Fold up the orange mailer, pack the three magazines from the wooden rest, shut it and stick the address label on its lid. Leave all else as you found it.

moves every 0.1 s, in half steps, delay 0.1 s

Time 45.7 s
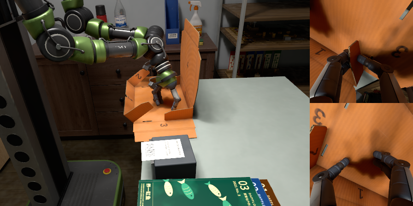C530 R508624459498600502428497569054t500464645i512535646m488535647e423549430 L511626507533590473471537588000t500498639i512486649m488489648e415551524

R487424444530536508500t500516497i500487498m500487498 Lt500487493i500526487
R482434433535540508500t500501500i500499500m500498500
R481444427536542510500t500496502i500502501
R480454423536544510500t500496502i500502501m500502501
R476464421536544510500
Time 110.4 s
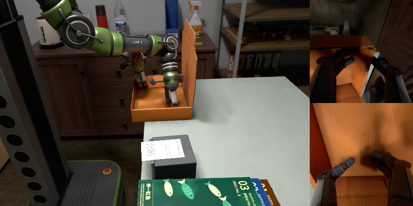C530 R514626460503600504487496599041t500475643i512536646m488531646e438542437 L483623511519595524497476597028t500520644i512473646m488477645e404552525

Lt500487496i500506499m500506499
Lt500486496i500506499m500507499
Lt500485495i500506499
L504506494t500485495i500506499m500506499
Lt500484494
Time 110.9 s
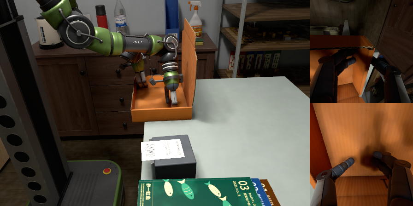C530 R514626460503600504487496599041t500475643i512536646m488531646e438542437 L483623511519595525497476597021t500518644i512478645m488481645e404552525

Li500505498m500506498
Lt500483493i500506498
Lt500482493m500507498
Lt500481492i500507498
L504506494498500501500m500508498
L503506496494500501500t500480491i500508497m500509497
L502506499489500501500t500479491i500509497
L503506501487500500500t500479490m500510496
L504506503485500501500t500479490i500510497m500511496
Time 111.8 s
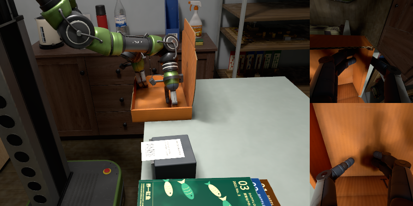C530 R514626460503600504487496599041t500475643i512536646m488531646e438542437 L483623511519596521497479598020t500517644i512478645m488481645e403552526

L504508503485500501500t500479491i500511497m500512496
L502508504485500501500t500479491m500513496
L502506504487500500500i500512496m500514495
L502506504487500500500i500513496m500515495
L502506504487500500500
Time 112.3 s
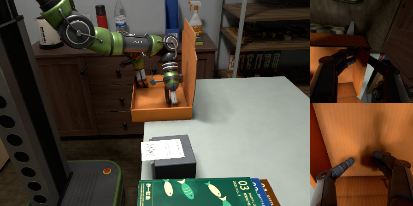C530 R514626460503600504487496599041t500475643i512536646m488531646e439542437 L483623512519597512497488599017t500513642i512478645m488480645e400552528

L503504505485500501500t500483492
L503504505485500501500
L503504505487500501500t500483492i500517494m500519493
hold
hold
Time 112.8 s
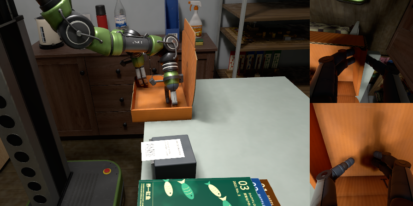C530 R514626460503600504487496599041t500475643i512536646m488532646e438542437 L483623513519598501497499600015t500511641i512478645m488479646e397552529

Lt500484494m500521492
hold
hold
hold
L502504504496500500500
L503506505494500501500
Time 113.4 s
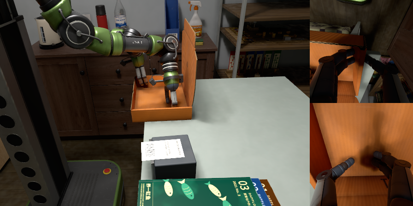C530 R514626460503600504487496599041t500475643i512536646m488532646e439542437 L483623513519598500497500600014t500510642i512478645m488479646e396552530

L501506506491500500500
L501506506491498500500t500486494i500518493
L502506508491498500500
L502506508490498502500
L502506510490500502500t500488495i500519493m500523491
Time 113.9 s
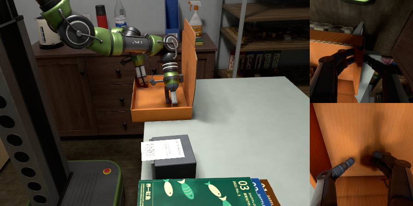C530 R514626460503600504487496599041t500475643i512536646m488532646e439542437 L483623514520598493497507600014t500509642i512477645m488478647e394552530

L502506510489500501500
L501506511491500500500
L501506511491498500500
L501506513491498500500t500490496m500524490
L501504513489498501500
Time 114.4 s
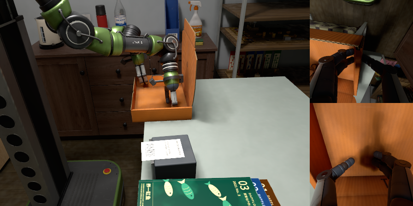C530 R514626460503600505487496599041t500476642i512536646m488532646e439542437 L483623514520597487497514599012t500507641i512477645m488478647e393552530

L501504513490500502500
L501504513492500502500t500492497i500520492m500525489
L501502513494500501500
R497530495 L501502511
Lt500494498m500526489
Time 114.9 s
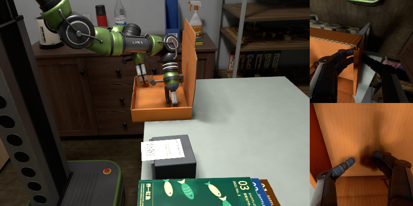C530 R514626460503600505487496599041t500476642i512537646m488532646e439542437 L484623515520596480498520598011t500506641i512477645m488478647e391552530

Li500521492
Lm500526488
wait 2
R497532495 L499502507t500497499i500510496m500514495
R497534495 L499502503t500499500i500500501m500500501
L501502502t500502500i500498500m500498500
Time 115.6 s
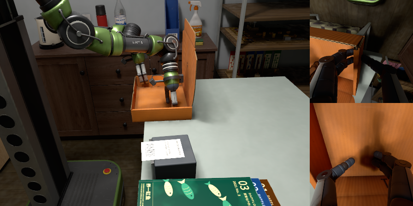C530 R514626460503600505488496599041t500476642i512537646m488532646e439542437 L484623515520596480498520598011t500506641i512477645m488478647e391552530

L502500499t500503500i500498500m500498500
L505500496505500502500t500504500i500498499m500498499
L506498493509500500500t500514502i500493500m500494499
L505500491513500500500t500518503i500491500m500493499
L504502489516500501500t500517503i500491500m500493499
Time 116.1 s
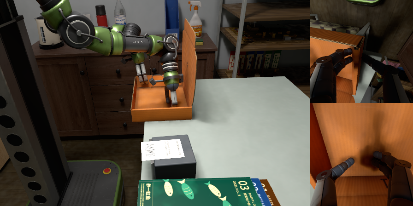C530 R514626460503600504488496599041t500475642i512536646m488531646e439542437 L483623515520597483497518598028t500515643i512469646m488470647e392552530

L504502489518500500500t500512502i500492500
L506502489519500502500
L505502487519500502500
L505502487521500501500m500501500
L505502487521500501500i500501501
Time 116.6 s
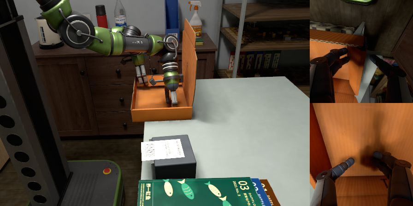C530 R514626460503600504488496599041t500475642i512536646m488531646e439542437 L483623513520598493497507600050t500529645i512460646m488464646e395552530

L505500487522500501500i500502501m500502500
L504502485522500501500t500501500i500504500m500503500
L504500485522502501500
L504502485521502501500i500503500m500503500
L505500487521500501500i500504500
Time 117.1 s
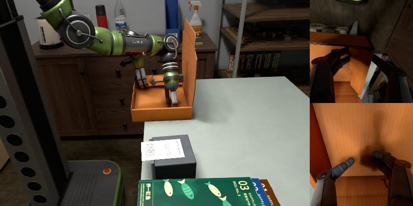C530 R514626460503600504488496599041t500475642i512536646m488531646e439542437 L484622511519598509498491600048t500530645i512463646m488466646e400552528

L504502489516500501500i500506500
L506502493511500499500t500496500i500504500m500500501
L503504496508500498500i500510500m500499500
L504504498508500498500t500496500i500511500
L504506498511502499500t500492498i500506499m500508499
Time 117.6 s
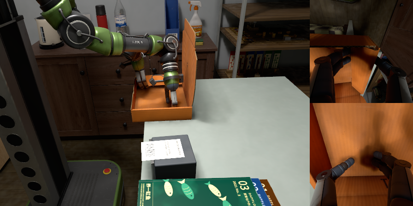C530 R514626460503600504488496599041t500475642i512536646m488531646e439542437 L484622509520596519498482598044t500529645i512469647m488467646e403552526

L505506497513502500500t500482494i500513496m500516497
L505506497515500499500t500474490i500519494m500521495
L505506496515500499500i500519494m500516496
L504506494513500500500t500476491i500519495m500515496
L505504491512500501500t500480493i500512497
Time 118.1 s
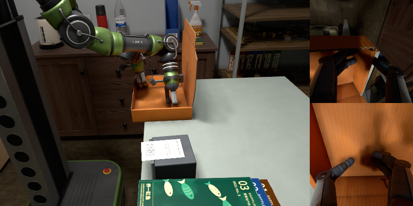C530 R514626460503600504487496599042t500474643i512535646m488531646e439542437 L484623510521594527498472596020t500520643i512481644m488485643e405552525

L505504491t500483495i500509499m500505500
L506506493507500501500t500486496i500506499m500502500
L504506494t500488497i500503500m500500501
L504506494503502501500t500492498i500499501m500497502
Lt500494499i500497502m500494502
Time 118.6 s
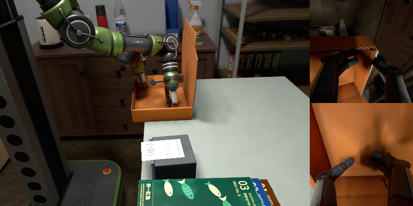C530 R514626460503600504487496599042t500474643i512535646m488531646e439542437 L483623510520593532497468595020t500521644i512482645m488486643e407552523

Lt500496499i500496501
Lt500498500i500496501m500494501
Lm500495501
Lm500497501
Lt500488496i500505499m500504499
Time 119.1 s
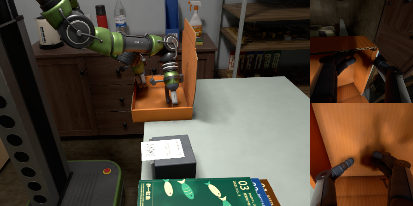C530 R514626460503600504487496599042t500474643i512535646m488531646e439542437 L483623510520592532498468595028t500523645i512477646m488478646e407552523

Lt500479491i500512496m500513496
Lt500473488i500517494m500517494
Lt500475489
Lt500475489i500516495m500512496
L504502494
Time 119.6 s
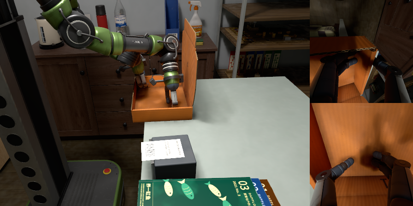C530 R514626460503600504487496599042t500474643i512535646m488531646e439542437 L483623510520592532498468595019t500519644i512481645m488485644e407552524

hold
L505502496i500514495
L505502497498500501500
L504500500
L504500503496500500500
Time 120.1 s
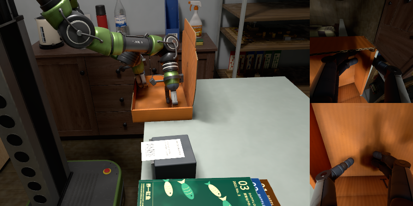C530 R514626460503600504487496599042t500474643i512535646m488531646e439542437 L483623511520593532498468595017t500518644i512482646m488485644e406552524

L504500505
L504500505496500500500
L505500506496500500500t500481491i500515494m500513495
L505500506494500501500
L503500507494500501500t500481492i500517494m500515494
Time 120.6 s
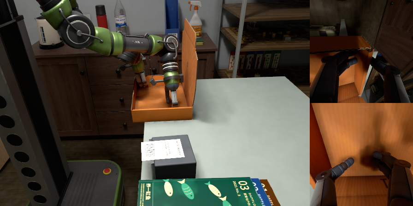C530 R514626460503600504487496599042t500474643i512535646m488531646e439542437 L484623512520594528498472596013t500514642i512482645m488485644e404552525

L503500507494500501500
L503500507496500500500i500518493m500517493
L504500509496500500500
L504498509494500501500i500519493m500518493
L503498507496500500500
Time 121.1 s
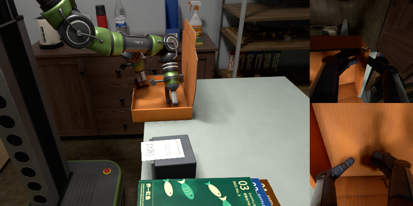C530 R514626460503600504487496599042t500474642i512535646m488532646e439542437 L484623513520595524498476597007t500509641i512483645m488485644e402552527

Lt500487494i500518493m500518492
hold
hold
R495526494 Lt500492497i500511496m500512496
R495518494 L501498502t500498499i500502499m500502499
R495516494 L502498499t500501500i500499500m500499500
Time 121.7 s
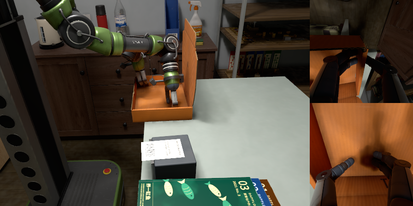C530 R514626460503600504488496599042t500475643i512535646m488532646e438542437 L484623514521595522498478598006t500508642i512485646m488486645e402552527

L502494499498500501500t500500499i500501500m500501500
L508478498491498504500t500501499i500500499m500500499
L515458499481496507500t500502499i500499499m500499499
L534430502471496514500t500504500i500497499m500497499
L550416508466498518500
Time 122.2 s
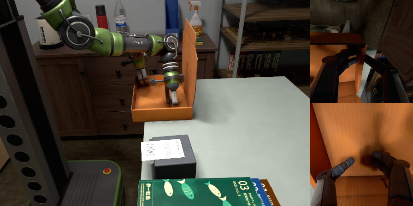C530 R514626460503600504487496599041t500474643i512534646m488532646e438542437 L485619514518597517497484599011t500511641i512482645m488483645e402552527

L557434522471498514500t500505502i500499501m500498501
L549468534480500509500t500507503i500499501m500498502
L531502532488500503500t500508503i500499501m500498502
L516520519m500498501
L505530506t500504501
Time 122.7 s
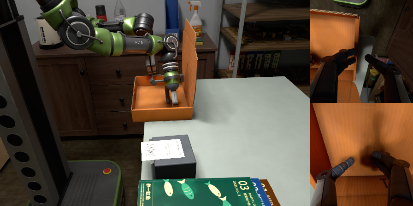C530 R514626460503600504487496599041t500474643i512534646m488532646e438542437 L494610518510599501497500600021t500518644i512479646m488480646e407552526

L502534499t500503501i500499500
L501534497
L499538498i500496502
L497538499i500493503m500498502
Li500490505m500495503
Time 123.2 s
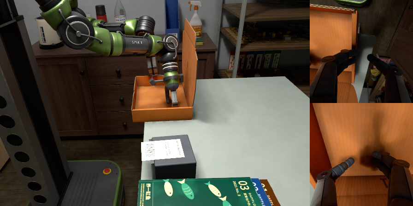C530 R514626460504600505487496599041t500475643i512533646m488532646e438542437 L495614518511599499498501600021t500523645i512486642m488483644e407552526

Li500487506m500492504
Li500485507m500491504
Li500483508m500489505
Li500482508m500488505
L497522499i500480508m500487505
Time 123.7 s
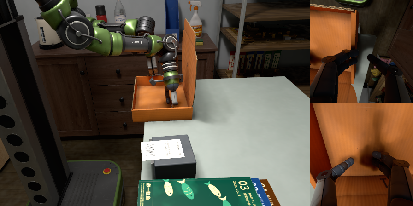C530 R514626460504600505487496599041t500474643i512533646m488532646e438542437 L495614518511599498497502600021t500523645i512486642m488484644e407552526

L501508497i500479508m500486505
L504496494i500477508m500486505
L503488492i500477507m500486504
L503488488i500477505m500487503
Li500479503
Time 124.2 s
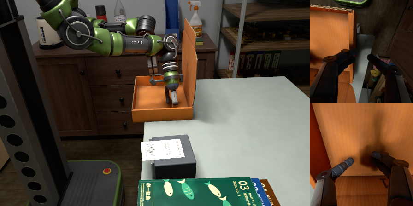C530 R514626460503600504487497599042t500473643i512532646m488532646e438543437 L495612519510599499497501600028t500523645i512480648m488476648e408552526

L500506491i500480502
L499522494m500505498
L498536496i500488501m500509497
L499538498i500510497m500509497
L499532498i500516496m500507498
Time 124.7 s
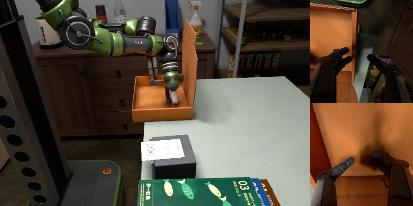C530 R514626460503600504487496599041t500474643i512533646m488532646e438542437 L496615518511599500498501600039t500523645i512461650m488472648e408552525

L498526501m500509498
Li500508498m500510498
Li500508498m500511498
Li500508498m500511498
Li500509498m500512498
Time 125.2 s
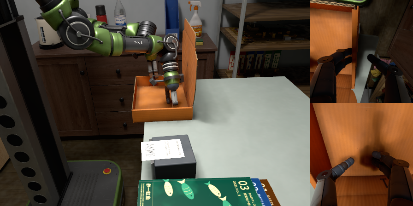C530 R514626459503600504487496599041t500474643i512533646m488532646e438542437 L496618517511599499498501600033t500523645i512473647m488473647e408552525

L498500505i500510499m500512498
R494520496 L499490498m500513498
R494522496 L498476492i500511498
L498462492m500513497
L501452497i500510497m500513496
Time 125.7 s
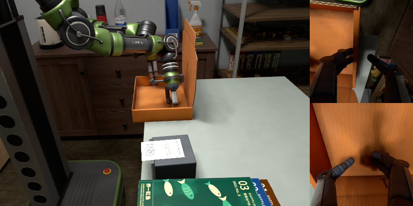C530 R514626460503600504487496599041t500474643i512533646m488532646e438542437 L496616516511599500498501600029t500523645i512477647m488477648e409552525

L500460509
L500476518i500506498m500505498
L499496516i500497501m500494502
L500512509i500494501m500491502
L501524502i500493502
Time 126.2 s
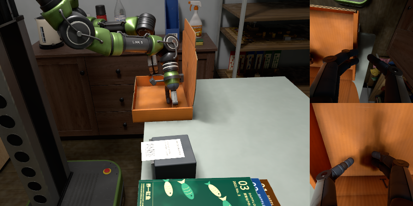C530 R514626460503600504487497599041t500474643i512532646m488532646e438542437 L495611518511599500497501600021t500523645i512484645m488485645e408552525

L499530498m500495501
L501530497
L500534496
L499536494i500493503
L499538494i500490504m500495502
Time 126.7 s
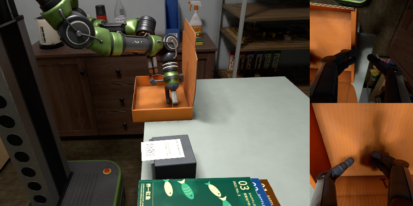C530 R514626460504600504487497599041t500474643i512532646m488532646e438542437 L496614518511599499497501600022t500523645i512485643m488482645e408552525

L497536495i500487505m500492503
Li500485507m500490504
Li500482508m500488505
Li500479509m500486506
Li500477509m500485506
Li500475509m500483506
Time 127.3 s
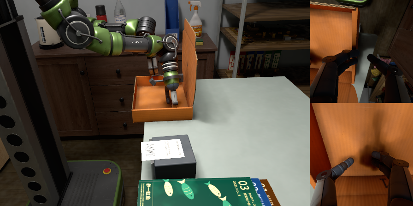C530 R514626460504600504487496599041t500473643i512532646m488532646e438542437 L496614517511599498497502600020t500523645i512487642m488485644e408552525

L497534495i500473509m500482506
L498536492i500471509m500481506
L499536487i500470509m500480507
L499538483i500469508m500478506
Li500468508m500477506
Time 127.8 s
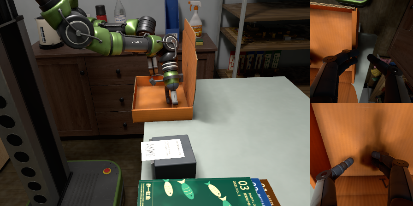C530 R514626460504600504487497599042t500473643i512531646m488532646e438542437 L496614517511599498497502600019t500523645i512488643m488485645e409552525

Li500466508m500475506
Li500464508m500473506
Li500462507m500471506
Li500461507m500469506
Li500460507m500468506
Li500458507m500466506
L499538483i500457506m500464506
L500538480i500456506m500463506
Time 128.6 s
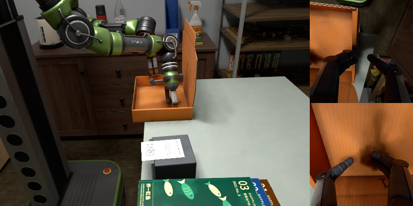C530 R514626460504600504487497599042t500472643i512531646m488532646e438542437 L496614517511599499497502600019t500523645i512488643m488485645e409552525

L498538477i500455505m500462505
L499538474i500453505m500461505
Li500452505m500460505
Li500451504m500459504
Li500450504m500459504
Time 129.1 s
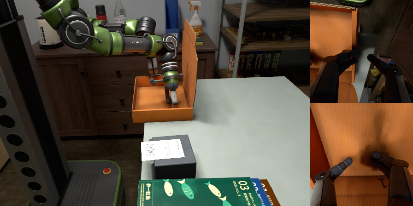C530 R514626460504600503487497599045t500469644i512532646m488532646e438542437 L496614516512599499497501600020t500523645i512486643m488484645e409552525

Li500450503m500458504
Li500450503m500459503
Lm500459503
Rt500499501m500501500 L499532485501500502500i500451502
Rt500500501 L501520493496500502500
